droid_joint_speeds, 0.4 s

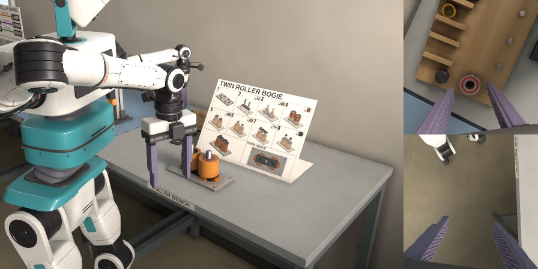R joints 119 32 -117 108 -69 73 -75, 421 -128 1003, 0 0 -100, 61 79 0, 83. L joints -48 54 67 78 -115 97 -30, 131 727 867, 0 0 -100, 26 -96 0, 61. Torso joints 390. Base. Camera 779 -967 1519, -29 87 -40, 95 32 1

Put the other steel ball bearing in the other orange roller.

[0.00, 0.00, 0.00, 0.00, 0.00, 0.00, 0.00, 0.35, 0.05, -0.01, -0.14, -0.07, -0.01, -0.12, -0.02, 0.52, 0.000, 0.000, 0.000, 0.000]
